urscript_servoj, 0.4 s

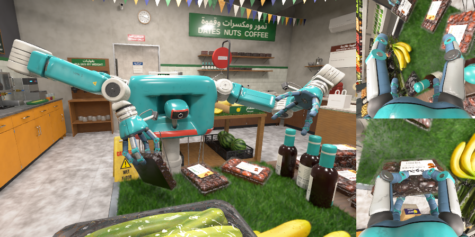R joints 100 71 -97 127 87 -47 97, 420 -165 141, 27 34 -90, 93 -34 15, 46, tips 0 -27 122, 27 0 123, 0 32 122, -32 0 122. L joints 37 65 -5 97 -63 86 -155, 458 306 252, 15 -80 -58, -96 2 -27, 126, tips 0 73 123, 73 0 123, 0 -73 123, -73 0 123. Torso joints 509. Camera 920 -199 369, -94 25 -22, 25 97 0
servoj([1.7381, 1.2341, -1.6960, 2.2191, 1.5172, -0.8125, 1.6958]) # right
rq_move(163) # right
set_thumb([0.000, -0.027, 0.122]) # right
set_index([0.027, 0.000, 0.123]) # right
set_middle([0.000, 0.032, 0.122]) # right
set_ring([-0.032, 0.000, 0.122]) # right
servoj([0.6477, 1.1312, -0.0900, 1.6932, -1.1037, 1.5038, -2.7007]) # left
rq_move(0) # left
set_thumb([0.000, 0.073, 0.123]) # left
set_index([0.073, 0.000, 0.123]) # left
set_middle([0.000, -0.073, 0.123]) # left
set_ring([-0.073, 0.000, 0.123]) # left
set_torso([0.509])

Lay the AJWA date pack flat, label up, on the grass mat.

servoj([1.5162, 1.3765, -1.6838, 2.2630, 1.7458, -0.5173, 1.8375]) # right
rq_move(194) # right
set_thumb([0.000, -0.016, 0.118]) # right
set_index([0.010, 0.000, 0.115]) # right
set_middle([0.000, 0.012, 0.116]) # right
set_ring([-0.016, 0.000, 0.117]) # right
servoj([0.6480, 1.1323, -0.0894, 1.6941, -1.1034, 1.5038, -2.6996]) # left
